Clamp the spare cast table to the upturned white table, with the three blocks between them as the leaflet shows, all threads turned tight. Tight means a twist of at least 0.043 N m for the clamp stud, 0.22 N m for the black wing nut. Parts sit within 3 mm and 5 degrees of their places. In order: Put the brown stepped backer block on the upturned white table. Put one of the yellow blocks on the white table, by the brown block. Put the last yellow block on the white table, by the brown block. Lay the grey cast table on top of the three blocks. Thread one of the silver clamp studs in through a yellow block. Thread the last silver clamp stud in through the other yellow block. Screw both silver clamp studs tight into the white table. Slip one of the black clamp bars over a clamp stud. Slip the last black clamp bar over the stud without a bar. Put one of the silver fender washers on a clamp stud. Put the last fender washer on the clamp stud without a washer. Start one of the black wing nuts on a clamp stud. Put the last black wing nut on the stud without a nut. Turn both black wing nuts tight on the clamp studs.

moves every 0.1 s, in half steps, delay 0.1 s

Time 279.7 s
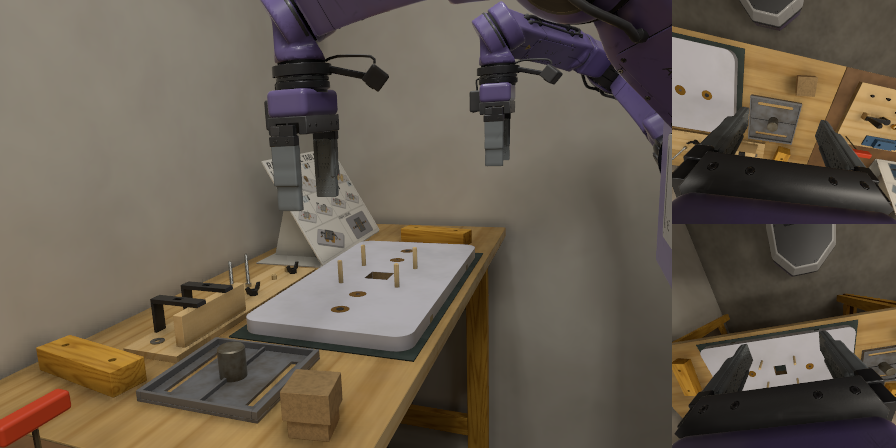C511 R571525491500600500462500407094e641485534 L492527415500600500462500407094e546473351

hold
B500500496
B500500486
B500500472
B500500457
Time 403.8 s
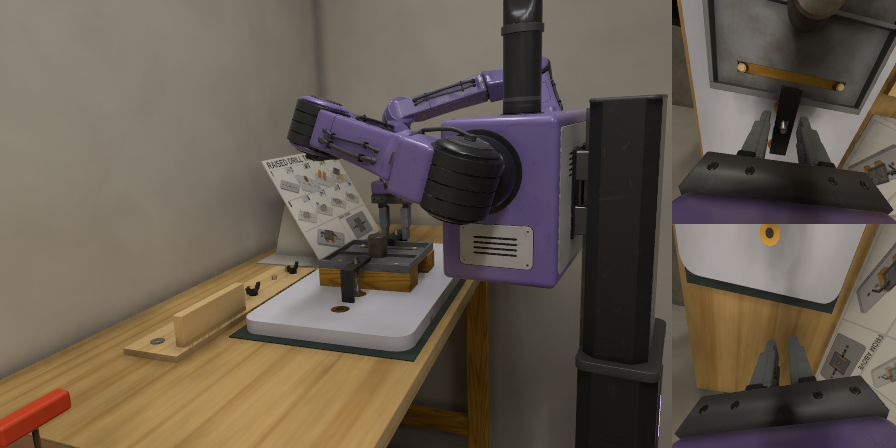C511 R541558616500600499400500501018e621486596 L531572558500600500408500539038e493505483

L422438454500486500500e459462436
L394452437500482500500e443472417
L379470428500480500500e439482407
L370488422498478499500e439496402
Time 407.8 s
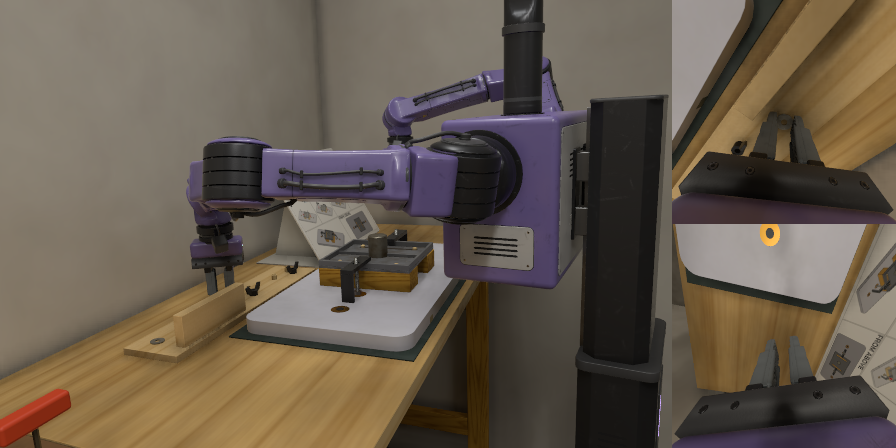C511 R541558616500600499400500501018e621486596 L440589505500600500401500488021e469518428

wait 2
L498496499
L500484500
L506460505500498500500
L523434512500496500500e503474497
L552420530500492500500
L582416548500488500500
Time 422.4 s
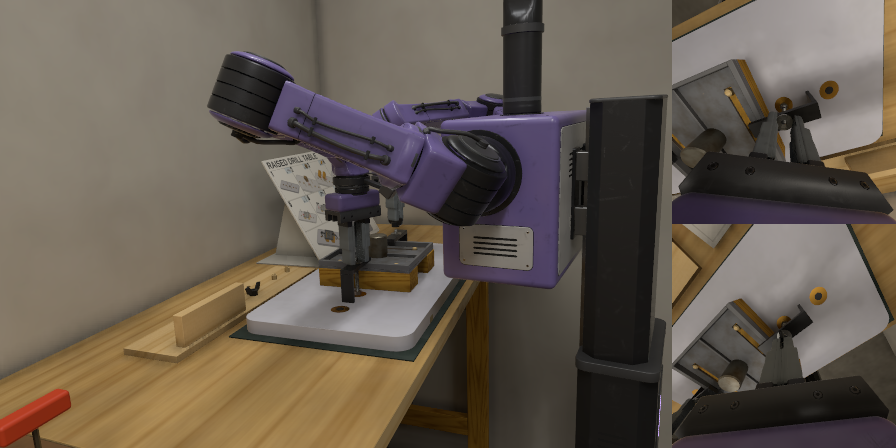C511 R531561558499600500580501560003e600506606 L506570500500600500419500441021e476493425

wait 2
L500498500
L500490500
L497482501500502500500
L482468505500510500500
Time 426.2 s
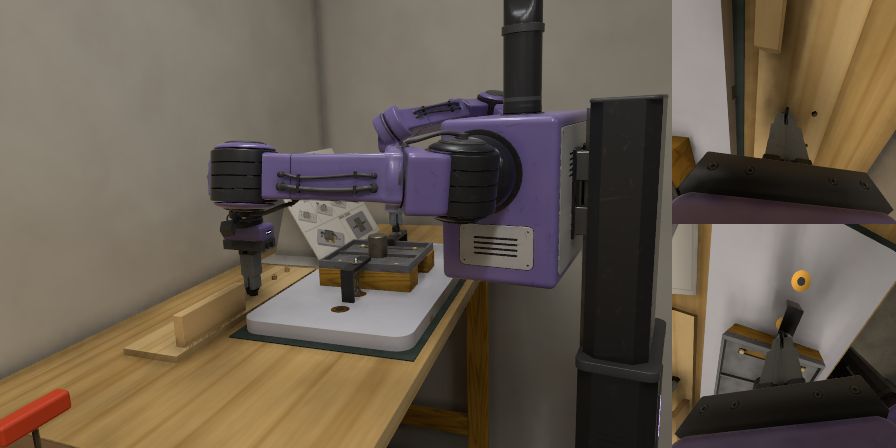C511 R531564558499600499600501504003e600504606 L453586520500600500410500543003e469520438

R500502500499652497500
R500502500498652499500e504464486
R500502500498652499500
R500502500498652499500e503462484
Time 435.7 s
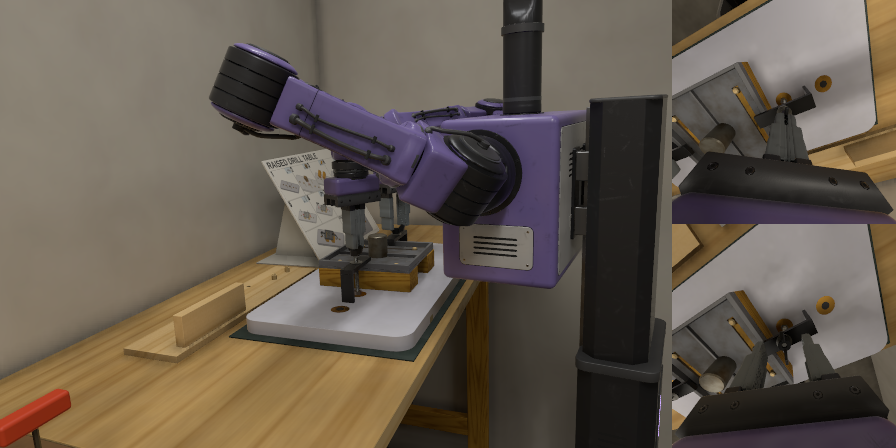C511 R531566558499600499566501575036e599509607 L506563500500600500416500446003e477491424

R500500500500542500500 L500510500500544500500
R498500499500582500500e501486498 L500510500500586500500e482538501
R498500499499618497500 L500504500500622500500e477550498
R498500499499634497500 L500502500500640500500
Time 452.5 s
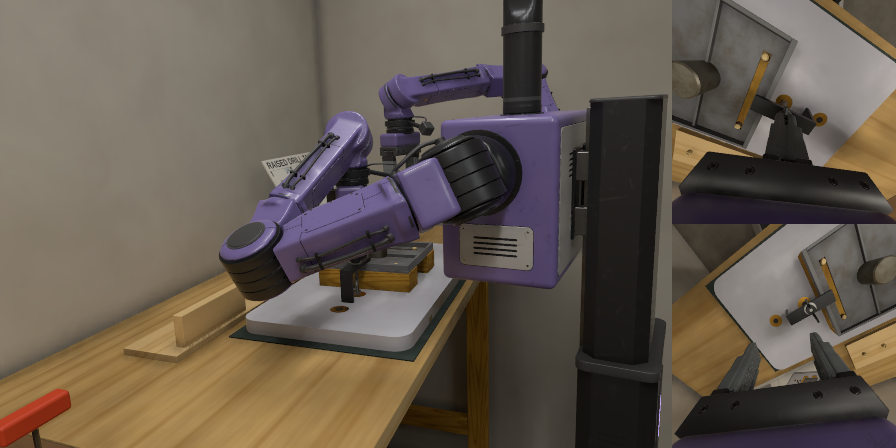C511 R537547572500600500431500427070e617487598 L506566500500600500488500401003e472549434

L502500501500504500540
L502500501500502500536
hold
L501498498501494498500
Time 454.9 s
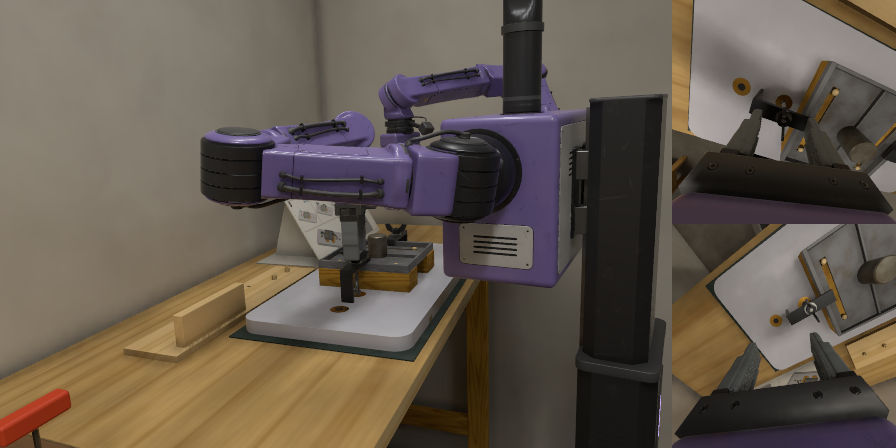C511 R537547572500600500431500427070e617487598 L506566500500600500518500598060e469515425

hold
hold
hold
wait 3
L500498500500500500460
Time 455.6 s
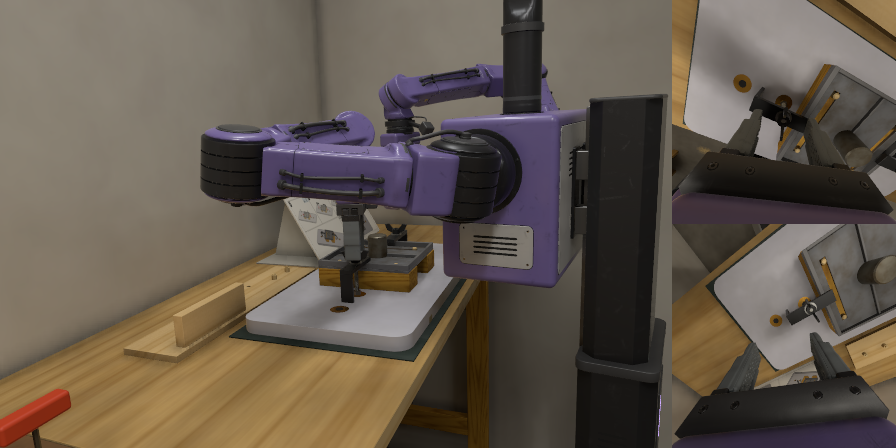C511 R537547572500600500431500427070e617487598 L506566500500600500514500599060e469514425

L500498500500500500460
L500498500500500500460
L500500500500500500478
hold
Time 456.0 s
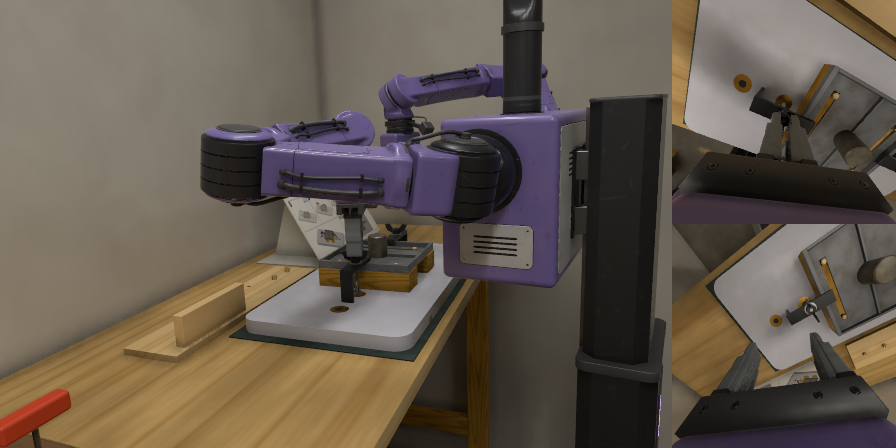C511 R537547572500600500431500427070e617487598 L506566500500600499514501599004e469514425

hold
L500500500500510500500
L500500500500546500500e497520501
L500500500500580500500
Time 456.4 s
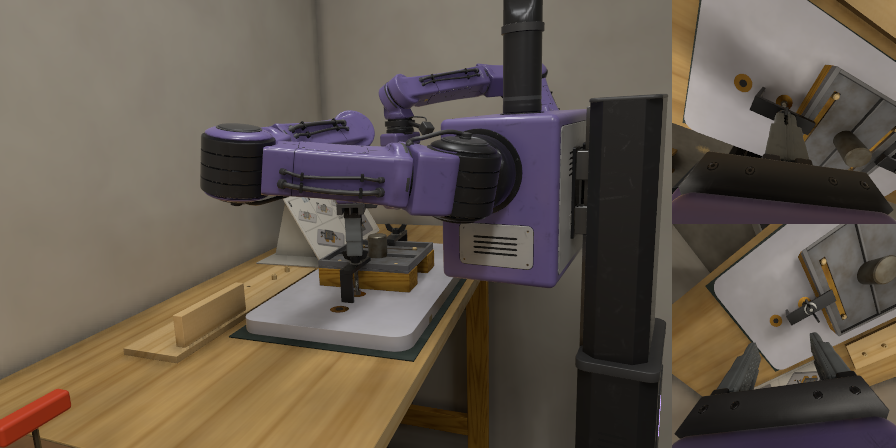C511 R537547572500600500431500427070e617487598 L506566500500600499513501599003e469514425

L500500500500580500500
hold
L500500500500530500500
hold
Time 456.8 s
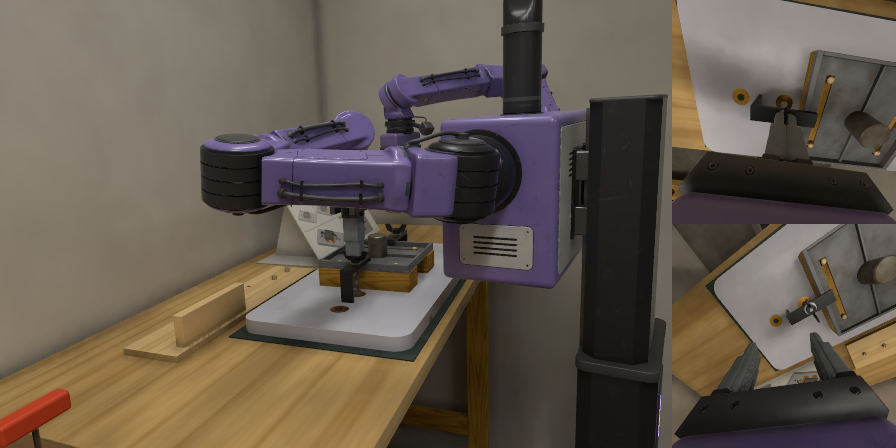C511 R537547572500600500431500427070e617487598 L506566500500600500545501589004e469517426

hold
hold
L502500501500548500500e498524505
L502500501500582500500
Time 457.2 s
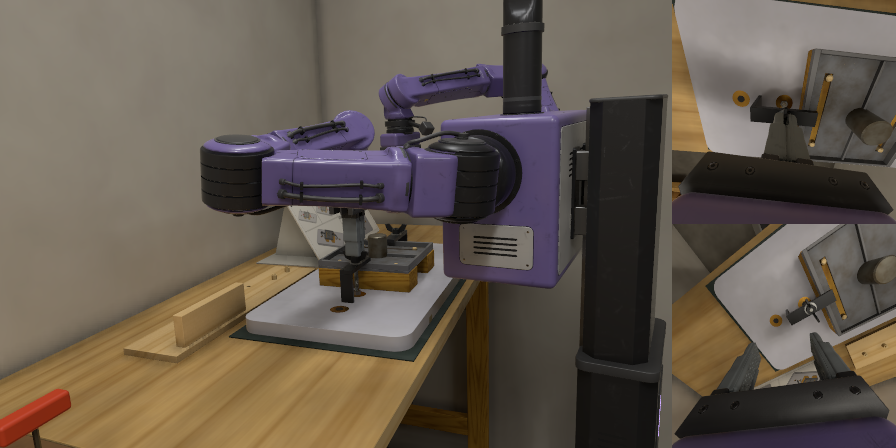C511 R537547572500600500431500427070e617487598 L506566500500600499548501588005e469518426

L502500501500584500500
L502500501501560498500
hold
hold
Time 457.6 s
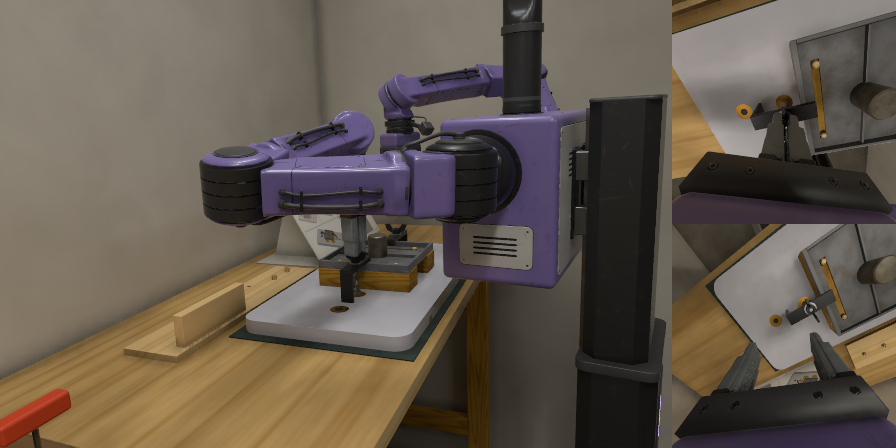C511 R537547572500600500431500427070e617487598 L506566500500600500575501566009e468521426

L500500500500508500500
hold
L500500500500506500518
hold
hold
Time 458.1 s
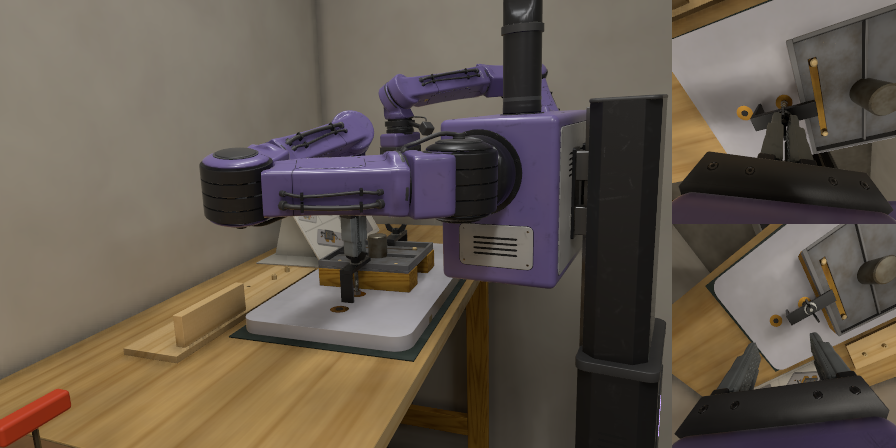C511 R537547572500600500431500427070e617487598 L506566500500600500577500564018e468522426

hold
hold
L500492500
L500482500500500500540
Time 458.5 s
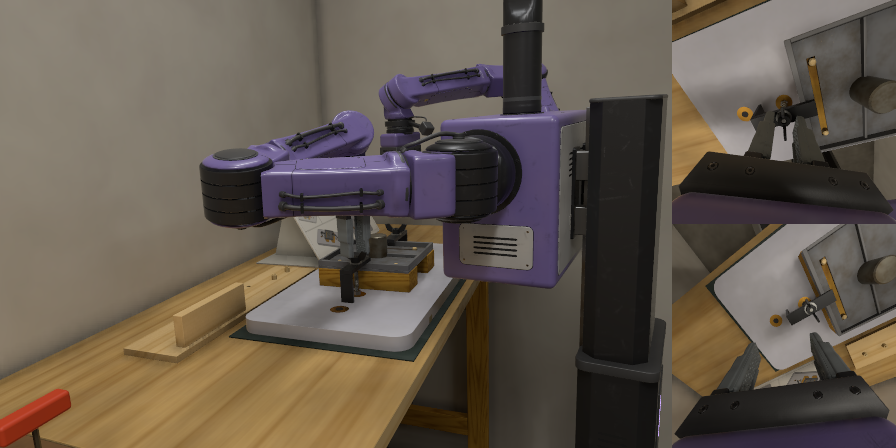C511 R537547572500600500431500427070e617487598 L506566500500600500578500562028e468522426

L493460490500500500540
L483440479500500500522e505468474
L468420459e510460448
L456410445e516458430
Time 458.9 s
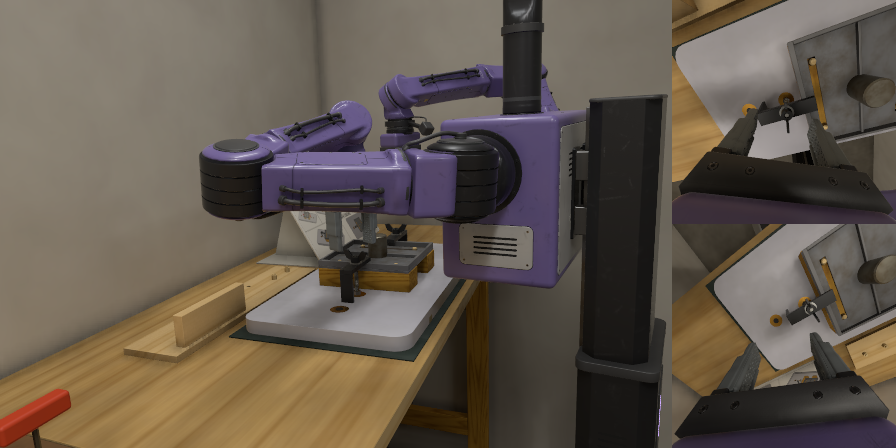C511 R537547572500600500431499427070e617487598 L505560499500600500578500562070e469519425

L456418445
L464436453
L478460470
L487478485
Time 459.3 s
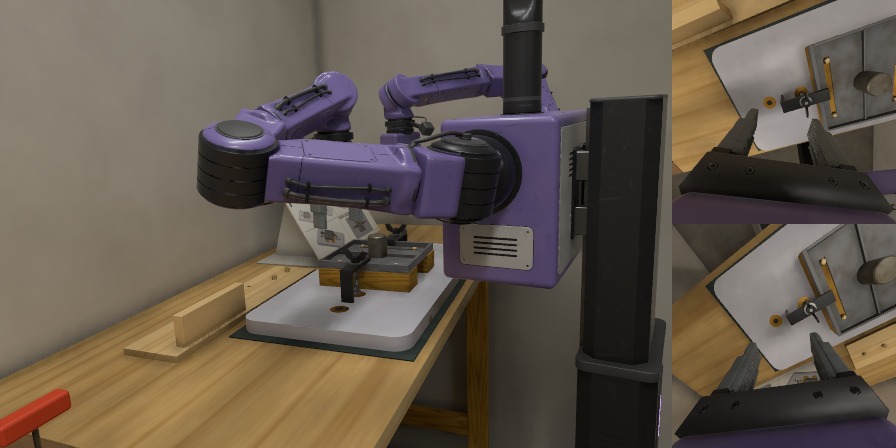C511 R537547572500600500431500427070e617487598 L499548491500600500578500562070e471514415

hold
hold
hold
hold
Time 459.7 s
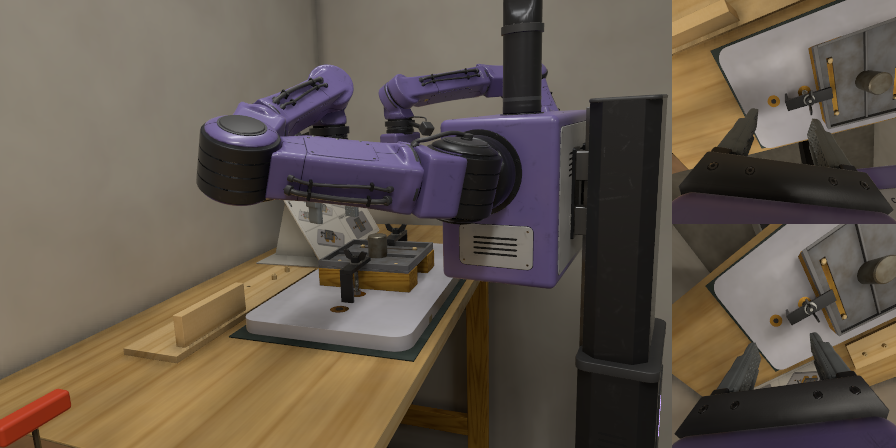C511 R537547572500600500431500427070e617487598 L498547490500600500578500562070e472512413

hold
hold
hold
hold
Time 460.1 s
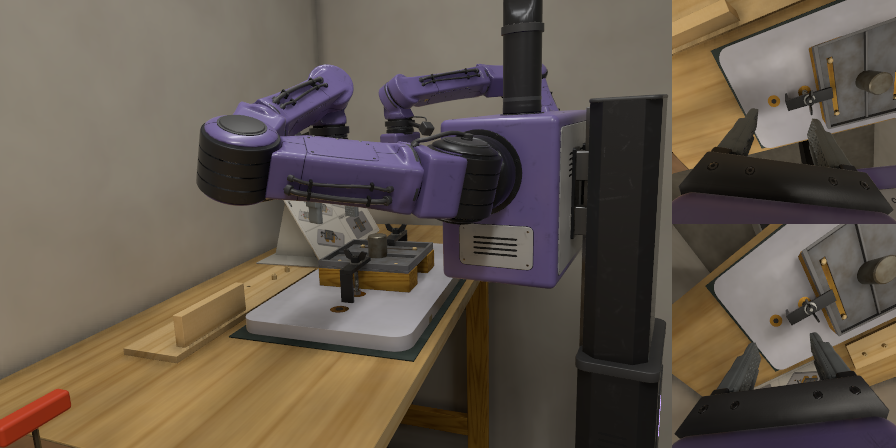C511 R537547572500600500431500427070e617487598 L498547490500600500578500562070e472512413

hold
hold
hold
hold
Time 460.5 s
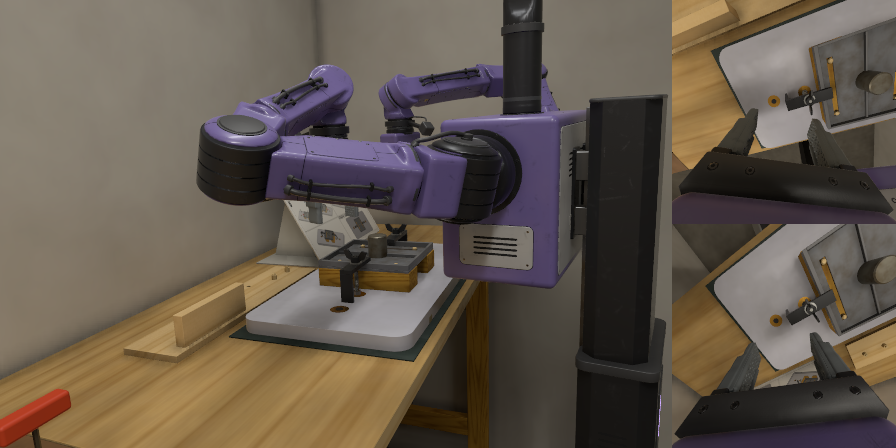C511 R537547572500600500431500427070e617487598 L498547490500600500578500562070e472512413

done
